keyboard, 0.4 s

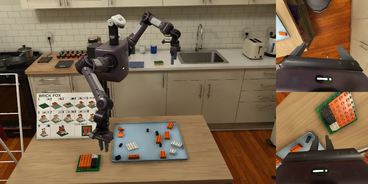R -209 916 1120, 0 100 -1, -91 0 42, 23. L 269 639 1832, 0 100 0, 31 0 95, 110. Base. Camera 993, -1 44 90, 100 2 0

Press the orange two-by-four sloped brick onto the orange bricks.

R> d49 r2 w1 e17
